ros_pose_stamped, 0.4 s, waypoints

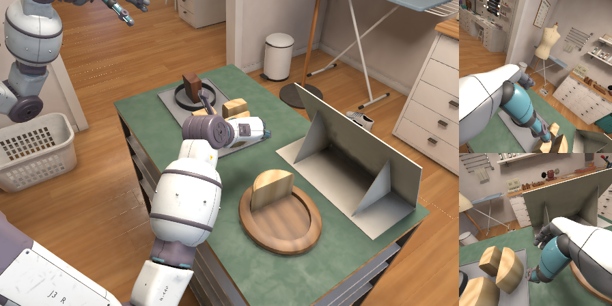R 714 -211 146, 42 54 -73, 78 -63 -1, 66, tips 21 15 153, 30 101 155, 5 101 154. L 649 176 420, 52 -63 -57, -77 -64 1, 119, tips 21 14 152, 30 -130 154, 6 -130 154. Base. Camera 162 -718 779, 50 51 -70, 71 -70 0
right_pose: {position: {x: 0.7136, y: -0.2114, z: 0.1455}, orientation: {x: -0.840, y: -0.400, z: -0.327, w: 0.164}}
right_gripper: {position: 0.0661}
right_thumb: {thumb_x: 0.0213, thumb_y: 0.0145, thumb_z: 0.1531}
right_index: {index_x: 0.0304, index_y: 0.1006, index_z: 0.1545}
right_middle: {middle_x: 0.0053, middle_y: 0.1013, middle_z: 0.1544}
left_pose: {position: {x: 0.6495, y: 0.1765, z: 0.4201}, orientation: {x: 0.804, y: -0.376, z: 0.416, w: 0.200}}
left_gripper: {position: 0.1190}
left_thumb: {thumb_x: 0.0214, thumb_y: 0.0136, thumb_z: 0.1519}
left_index: {index_x: 0.0299, index_y: -0.1296, index_z: 0.1536}
left_middle: {middle_x: 0.0058, middle_y: -0.1301, middle_z: 0.1545}
base: {forward: 0.0000, left: 0.0000, turn_left: 0.000}

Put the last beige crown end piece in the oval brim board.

right_pose: {position: {x: 0.7245, y: -0.1716, z: 0.1450}, orientation: {x: -0.895, y: -0.204, z: -0.387, w: 0.092}}
right_gripper: {position: 0.0664}
right_thumb: {thumb_x: 0.0213, thumb_y: 0.0146, thumb_z: 0.1531}
right_index: {index_x: 0.0304, index_y: 0.1008, index_z: 0.1545}
left_pose: {position: {x: 0.6494, y: 0.1766, z: 0.4200}, orientation: {x: 0.804, y: -0.375, z: 0.416, w: 0.201}}
left_thumb: {thumb_x: 0.0213, thumb_y: 0.0135, thumb_z: 0.1519}
left_index: {index_x: 0.0299, index_y: -0.1295, index_z: 0.1536}
left_middle: {middle_x: 0.0058, middle_y: -0.1300, middle_z: 0.1545}
base: {forward: 0.0000, left: 0.0001, turn_left: 0.000}
